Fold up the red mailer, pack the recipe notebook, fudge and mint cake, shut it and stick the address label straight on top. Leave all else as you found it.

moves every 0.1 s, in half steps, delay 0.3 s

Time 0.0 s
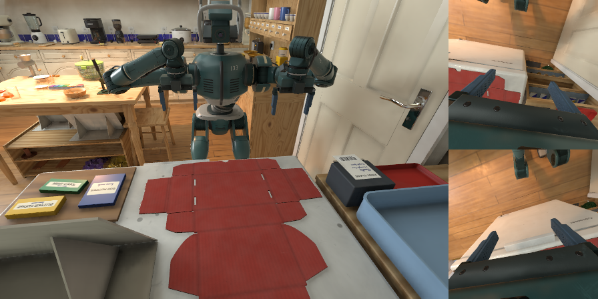C533 R456583445500600500600500507110e391561464 L559578429500600499600500507110e604556479

hold
B504499501
B515497503
B529495505
B543493507
B552492509
B557491510
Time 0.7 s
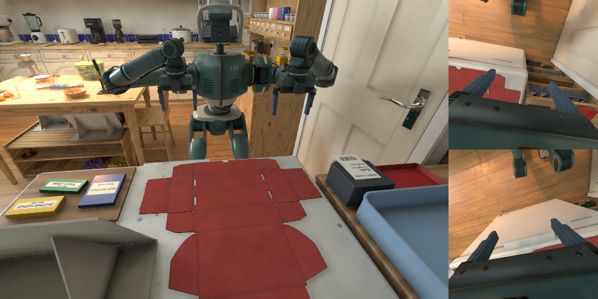C533 R457583441500600500600500508110e391561461 L559577425500600499600500507110e604556477

B558490510
B555491509
B548492508
B537494507
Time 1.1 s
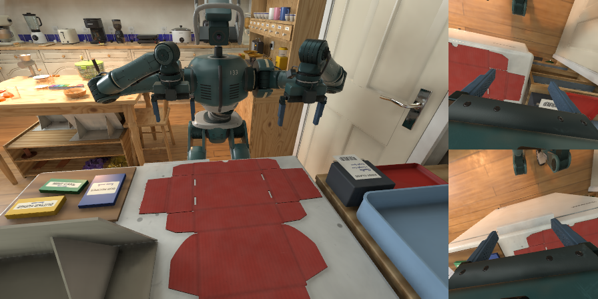C533 R457583417500600500599500510110e391561437 L560578404500600499599500510110e604556458

B524496504
hold
hold
hold
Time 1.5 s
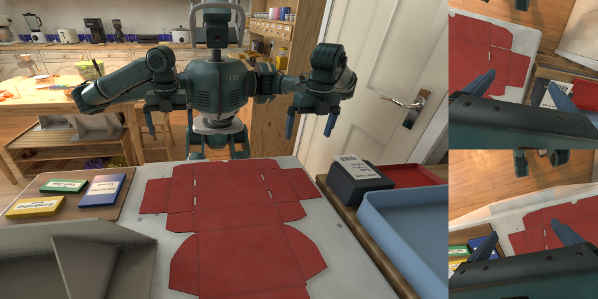C533 R459583396500600501599500513110e392561413 L562578386500600500599500512110e604556440

hold
hold
hold
hold
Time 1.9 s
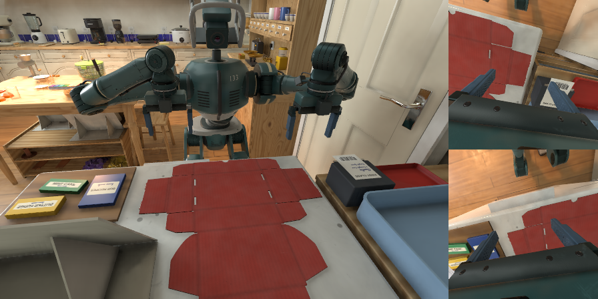C533 R459583396500600500599500513110e392561411 L562578385500600499599500512110e604556438

R500496500 L500496500
R500486500e500486500 L500486500e500486500
R500472500e500472500 L500472500e500472500
R500460500e500460500 L500460500e500460500
R500450500e502454498 L500450500e498454498
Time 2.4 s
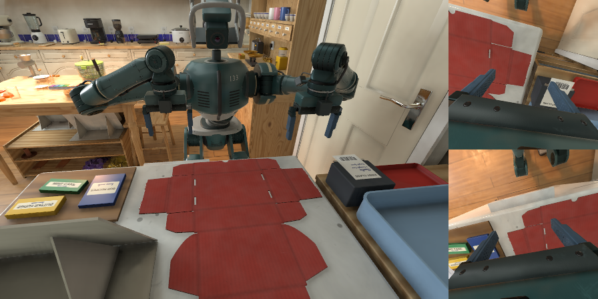C533 R459583396500600500599500513110e392561411 L562577385500600499599500512110e604556438

R500448500e502452498 L500448500e498452498
R500452500e502452500 L500452500e500454500
R500458500e500456500 L500458500e500456500
R500456500e500456500 L500456500e500456500
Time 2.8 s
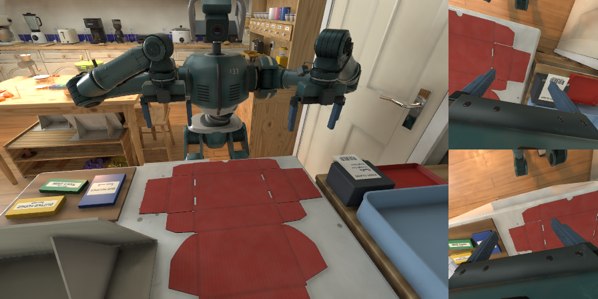C533 R459574396500600500599500513110e392553410 L562569385500600499599500512110e604548438

R500456500e500456500 L500456500e500456500
R500458500e500456500 L500458500e500456500
R500456500e500456500 L500456500e500456500
R500456500e500456500 L500456500e500456500
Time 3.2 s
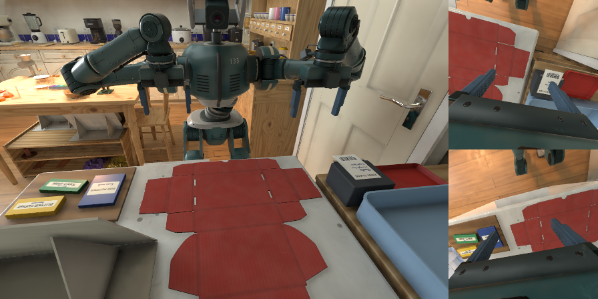C533 R459564396500600500599500513110e393543410 L562559385500600499599500512110e604538437

R500464500e498460500 L500464500e502460502
R500478500e498470502 L500478500e504470502
hold
R500498500
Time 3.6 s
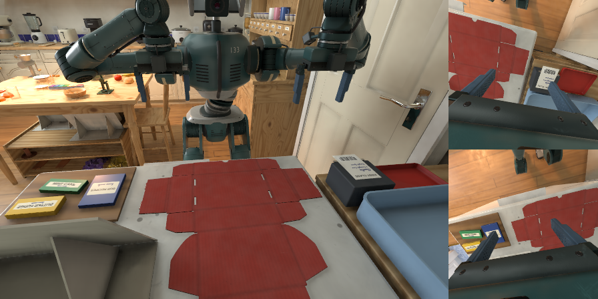C533 R459553396500600500599500513110e392531411 L562548385500600499599500512110e604527438

hold
hold
hold
L500498500 E500503
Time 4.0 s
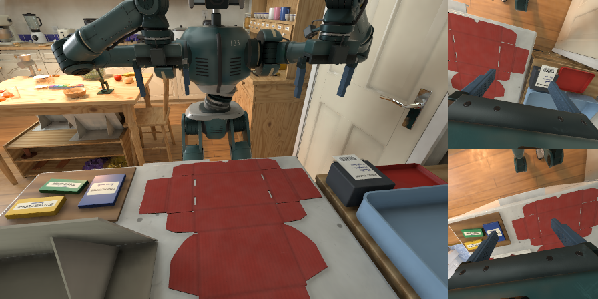C533 R459552396500600500599500513110e392529411 L562546385500600499599500512110e605525438

E503519
E506543
E509561
E508560
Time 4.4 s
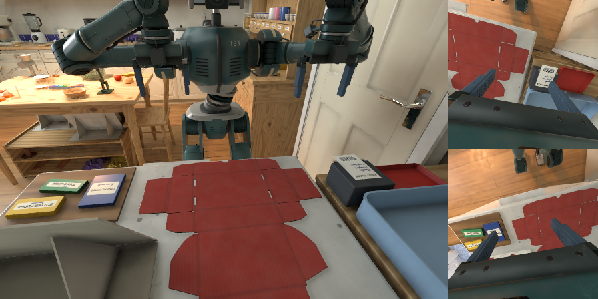C533 R459552396500600500599500513110e392529411 L562546385500600499599500512110e604525438

hold
hold
hold
hold
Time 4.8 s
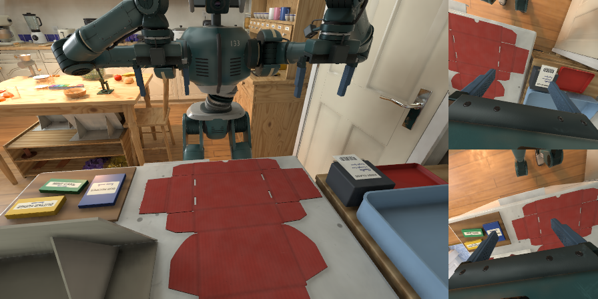C533 R459552396500600500599500513110e392529411 L562546385500600499599500512110e604525438

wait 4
L498500498
L495502493498500502500
L492506487493502505500
L488510480491502507500
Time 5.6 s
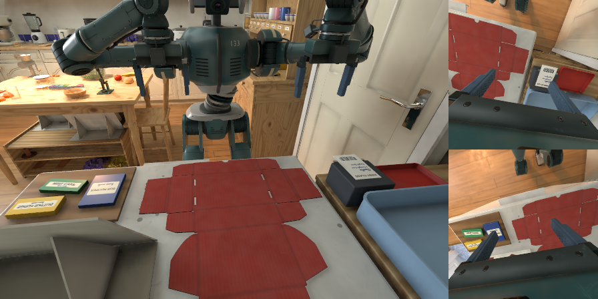C533 R459552396500600500599500513110e392529411 L562546385500600499599500512110e604525438

L485510474489502509500
L480512467487502510500
L477512461482504512500
L473512456480504514500
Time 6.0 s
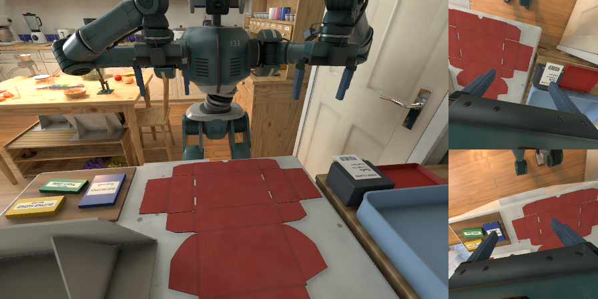C533 R459552396500600500599500513110e392529411 L559548381495600493599506511110e604526437

L470514452478504515500
L469512446474506517500
L467508439471506519500
L466506437469506518500
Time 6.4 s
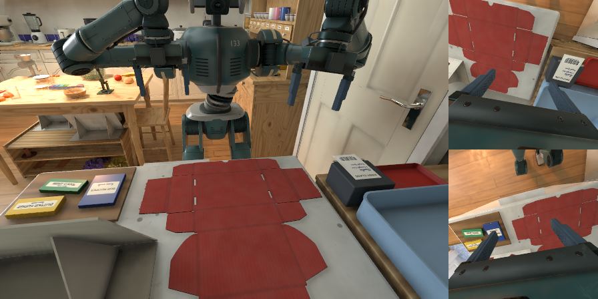C533 R459552396500600500599500513110e392529411 L554550373487597482599515507110e604529436

L464502433465506520500
L464498431461506521500
L466492431459504521500e496542498
L470486432457504521500
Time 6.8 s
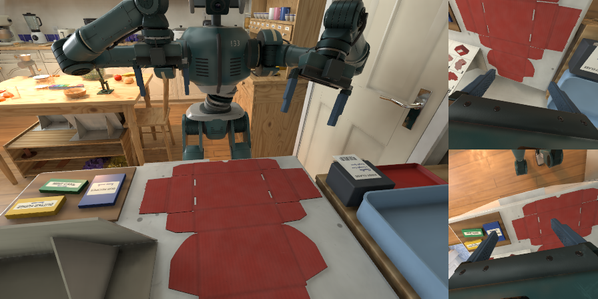C533 R459552396500600500599500513110e392529411 L547552359473589462596529498110e603534435

L472480432453504520500
L478474435451504518500
L481466441449504518500
L487462448445502517500
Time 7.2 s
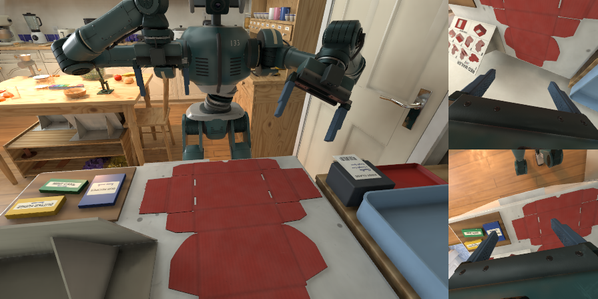C533 R459552396500600500599500513110e392529411 L539549343457564437589541481110e602544434

L494458455443500517500e493554507
L501456464441500517500e491554507
L507454475440498514500e493552511
L510452483435496502500
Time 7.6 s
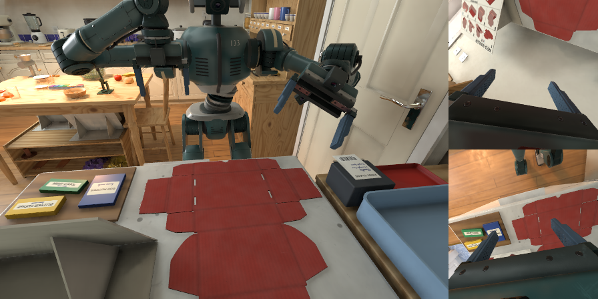C533 R459552396500600500599500513110e392529411 L536541331450530419583541463110e601554435

L498462484424494464500
L476478481416490417500
L456488480414486388500
L451488488410488382500
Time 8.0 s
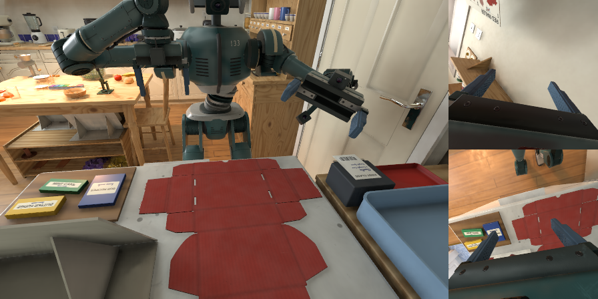C533 R459551396500600500599500513110e392529411 L537532326451490414585514450110e599562436

L454484498406490383500
L457482507401492389500
L454492516401498393500
L449510524403502393500
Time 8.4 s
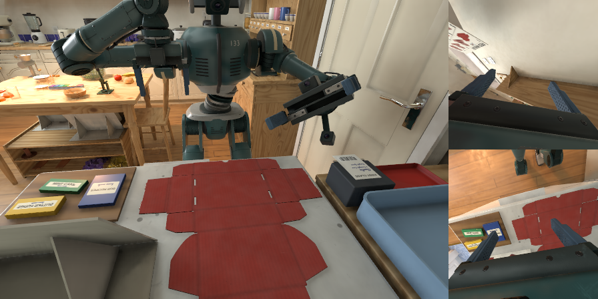C533 R458552396500600500599500513110e392529411 L528529324444477420557420483110e596556431

L450530528405506395500
L452550528407512395500
L462568527410516398500
L470582528414524400500
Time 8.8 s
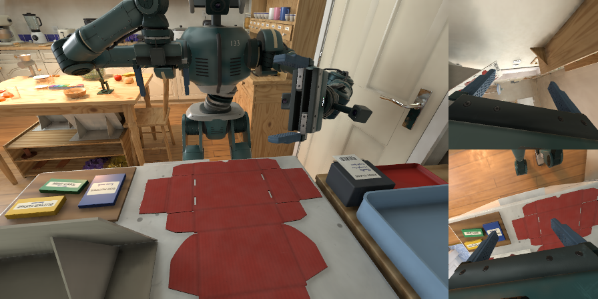C533 R459551396500600500599500513110e392529411 L518529327427476437492410543110e594554429

L478588531419532405500
L484586534425540410500
L493582535430546414500
L506578535438552419500
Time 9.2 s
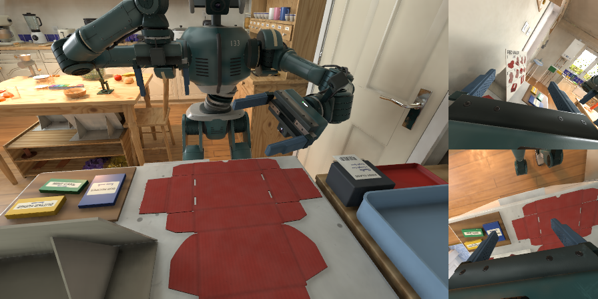C533 R459552396500600500599500513110e392529411 L510547334409509459458490590110e590549426

L520574531445554424500
L533568526453554429500
L544562522460554434500
L554552517467552439500
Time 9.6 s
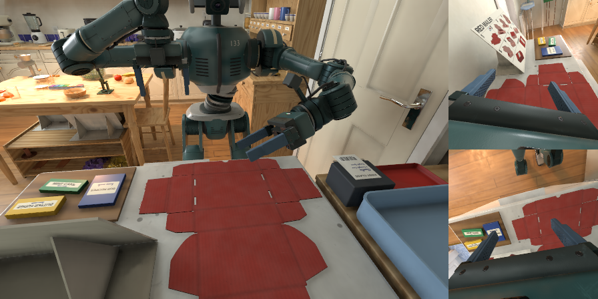C533 R459552396500600500599500513110e392529411 L511564342416549478506549587110e587543423

L561542514473550442500e485482490
L565534512479546445500e485482490
L563524510486542450500e483482490
L561516508489538456500e487484492
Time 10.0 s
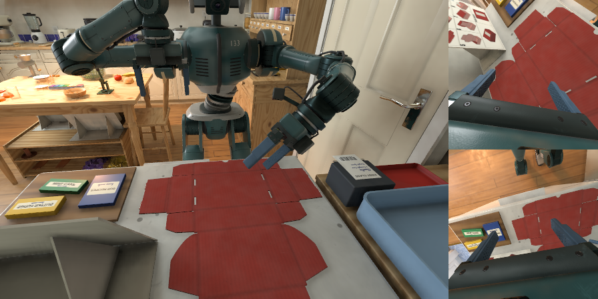C533 R459552396500600500599500513110e392529411 L520575345437577488555555563110e584538421

L560510506493534461500e490486497
L556504505497530463500e488484496
L548500506500526470500e487486492
L540498505501522474500e489490495
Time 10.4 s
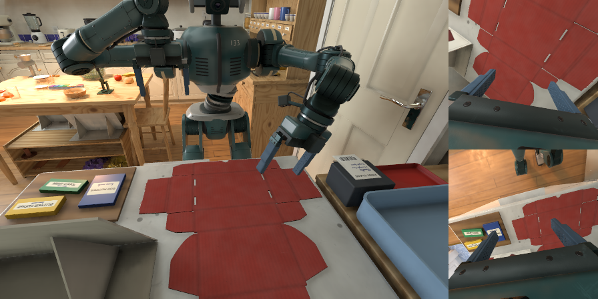C533 R458552396500600500599500513110e392530411 L536580347469595495589531533110e581534420

L536498503501516478500e492492497
L528496502500512484500
L520496503502510488500
L510496501
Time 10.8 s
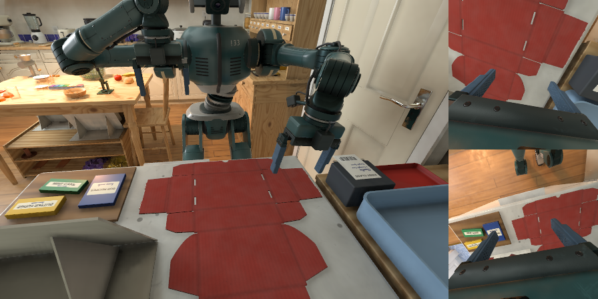C533 R459551396500600500599500513110e392529411 L544580348487599498597513519110e580532419

L504498501500502498500
hold
hold
hold
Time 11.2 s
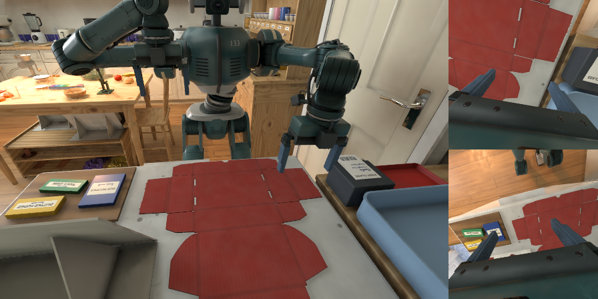C533 R458551396500600500599500513110e392529411 L548579349494600499599506513110e579531419

R509520465500500498494e502490500 L498504500500500500492
R517542428500500498486e506480499 L498508500500500500484
R520552410500500498500e515478494 L500512500
R520554404501500496493e526494485 L500512502500500500487
R521554402499500496500 L500510502
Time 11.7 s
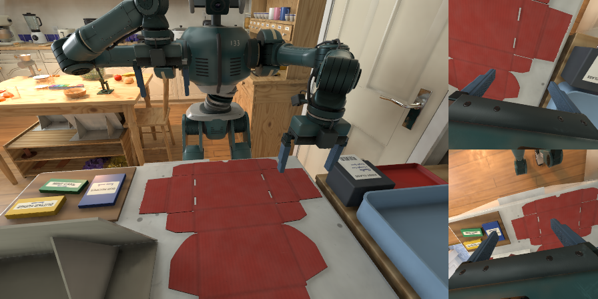C533 R459553393500600500599500513104e392529411 L548579349494600499599506513107e579531419

R521556402499500496492 L500512500500500500492
R521556402 L500514500
R523556402498500498493 L500520500500500500493
R522556404499500496500 L500532500
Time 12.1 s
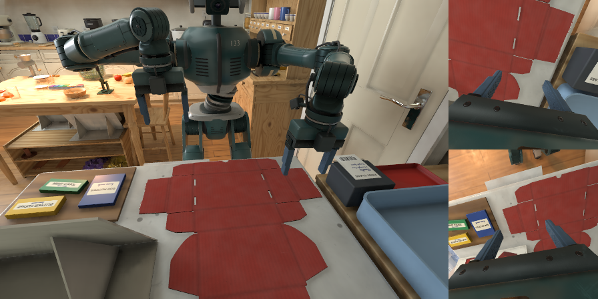C533 R463565373502600501599498513089e398527408 L548582349494600499599506513085e579532419

R520562406499500496496 L500544500
R516574419 L500554502
R514588437 L500558502
R509596465 L500556500
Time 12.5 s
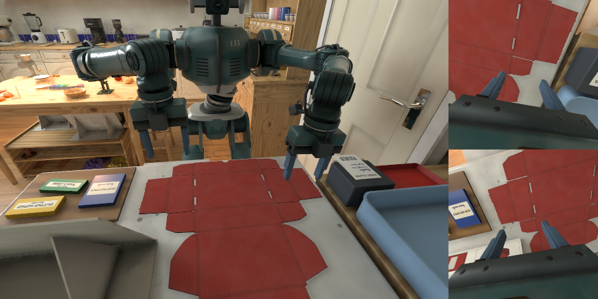C533 R469578350505600502599495513070e414534400 L548588349494600499599506513071e580535419

R504592486 L500548500
R501558496 L500528502
hold
hold
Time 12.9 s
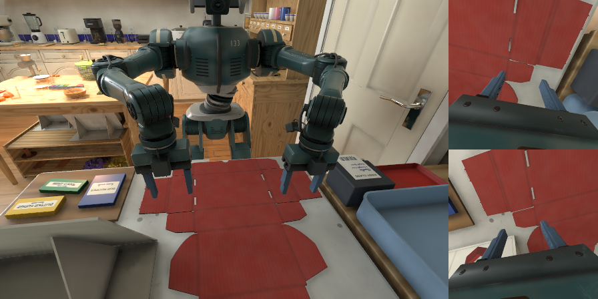C533 R471594339505600502599495513070e422540399 L548598349494600499599506513071e580540419

hold
R502520502 L496534498
R505540505 L493564495
R503550504 L494558497
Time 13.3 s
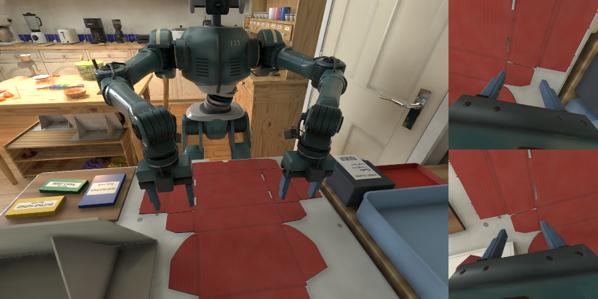C533 R471602339505600501599495513070e423544399 L548602349494600499599506513071e580542419

R502544502 L498530498
R500534502
R500524498 L498510500
R500514498
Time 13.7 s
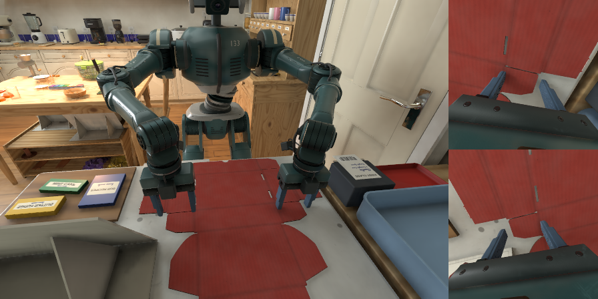C533 R472608339505600501599494513070e423547399 L547612348494600499599506513071e577546418

hold
hold
R506504499 L492508499
R512504498 L486506496
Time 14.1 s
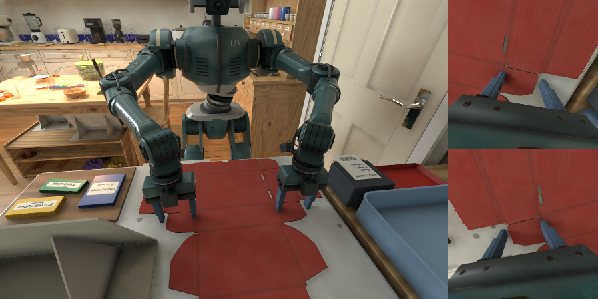C533 R472614340505600501599495513070e424550399 L547612348495600499599505513071e577546418

R518504498 L480506495
R518502498 L478504495
R514498500 L482502498
R512494500 L484496498
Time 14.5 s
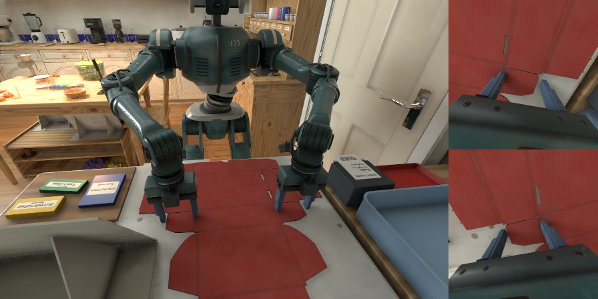C533 R473614340505600501599495513071e425550399 L546612348496600499599504513071e576547418

R514482502 L482484498
R516470502 L480470497
R522462505 L476462499499502504497
R522468505 L476468499
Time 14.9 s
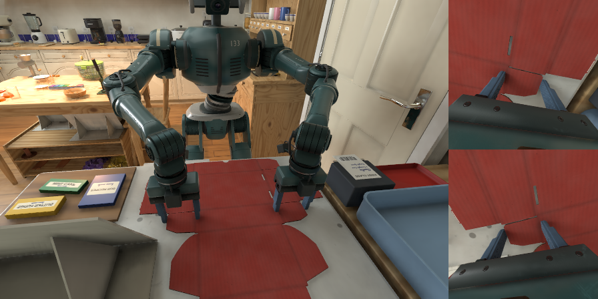C533 R474613339504600501599496512072e427549399 L545612347496600499599504514073e575546417

R504500501 L494500501
R482536498 L514534504
R484542498 L514542504
R494526499 L504526501
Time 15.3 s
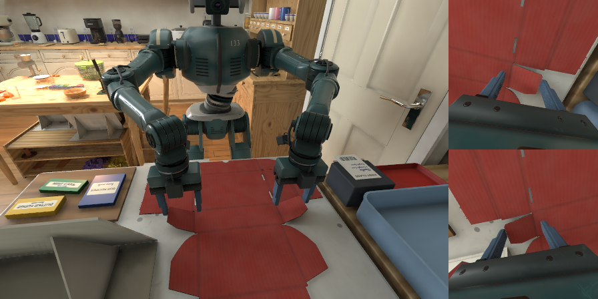C533 R475607339504600500599496513071e426546399 L544606347496600499599504513071e575544417

R508512503 L492508499
R514502502500500498500 L486500498
R512484500501500494500 L486488498499500506500
R514468502502500488500 L484472498498500512500
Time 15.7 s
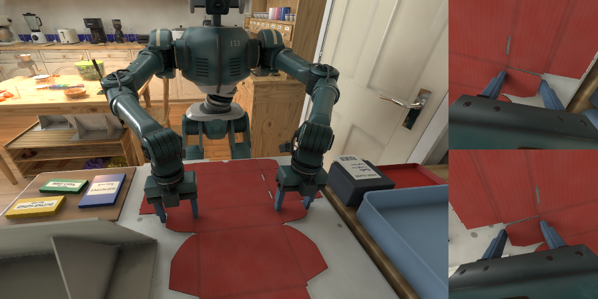C533 R473613339505600501599495513070e425549399 L546612348495600499599505513070e576547418

R520458503502500484500 L478460499498500516500
R524458503502500482500 L474456499498500518500
R528462504502498482500 L470458496497502520500
R528468504502498482500 L470466496498502518500
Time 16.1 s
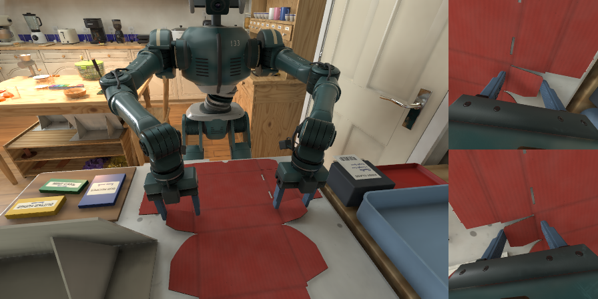C533 R474609339510600501599490512071e425548399 L544608347491600499599510513071e576546418

R518478502 L482480498499500510500
hold
L500498500500500502500
R500500500
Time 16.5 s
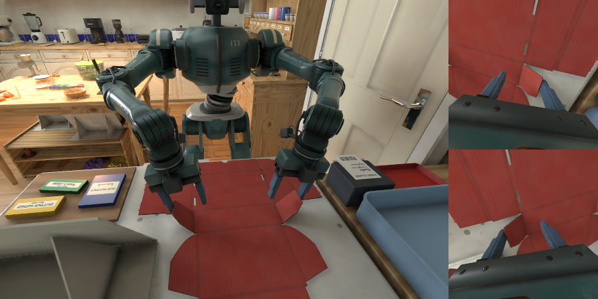C533 R479602340521598503597478513070e423547399 L539600347479598497597521512070e578544418

hold
hold
hold
R500500502
